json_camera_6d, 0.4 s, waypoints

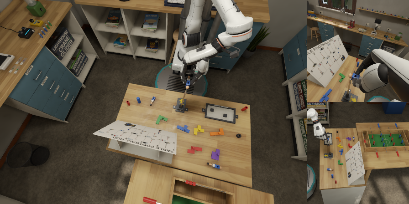R 183 -106 727, -6 73 68, -98 -19 11, 2, tips 21 52 176, 22 85 177, 9 64 89, -14 61 79, -31 60 72. Base. Camera 958, -6 -40 -91
{"arm": {"position": [0.183, -0.106, 0.727], "rotation": [-0.210, 0.662, -0.720, -0.976, -0.186, 0.114], "gripper": 0.002, "thumb": [0.021, 0.052, 0.176], "index": [0.022, 0.085, 0.177], "middle": [0.009, 0.064, 0.089], "ring": [-0.014, 0.061, 0.079], "little": [-0.031, 0.060, 0.072]}, "base": [0.000, 0.000, 0.000]}

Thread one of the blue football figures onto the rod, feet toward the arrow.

{"arm": {"position": [0.179, -0.085, 0.735], "rotation": [-0.193, 0.663, -0.724, -0.980, -0.163, 0.112], "gripper": 0.000, "thumb": [0.022, 0.065, 0.171], "index": [0.024, 0.073, 0.173], "middle": [0.009, 0.064, 0.089], "ring": [-0.015, 0.061, 0.079], "little": [-0.031, 0.059, 0.072]}, "base": [0.000, 0.000, 0.000]}
